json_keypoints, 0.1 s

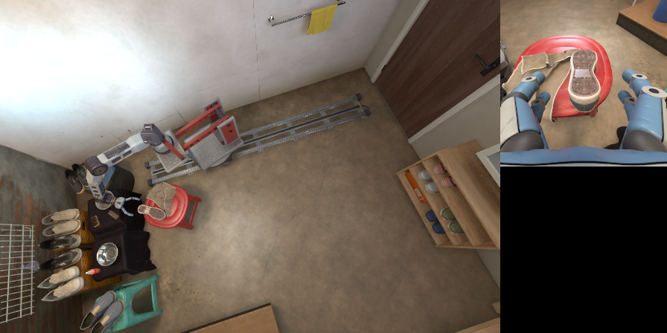R 804 269 568, -52 64 -56, 77 64 1, 116, tips 18 -66 146, 18 66 147, -18 66 147, -18 -66 147. Base. Camera 35 1107 2340, -11 -30 -95, -82 57 -8
{"arm": {"points": [866.9, 192.2, 635.6, 751.9, 225.5, 567.1, 856.2, 312.3, 568.7], "thumb": [18.4, -65.8, 146.4], "index": [18.4, 65.9, 146.6], "middle": [-18.4, 65.8, 146.6], "ring": [-18.4, -65.7, 146.8]}, "base": [0.0, 0.0, 0.000]}

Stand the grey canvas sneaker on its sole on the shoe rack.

{"arm": {"points": [867.1, 192.7, 624.8, 755.2, 230.2, 558.5, 851.6, 310.3, 559.7], "thumb": [18.4, -59.8, 146.4], "index": [18.4, 60.9, 146.6], "middle": [-18.4, 60.8, 146.6], "ring": [-18.4, -60.7, 146.8]}, "base": [-0.2, 0.1, 0.000]}
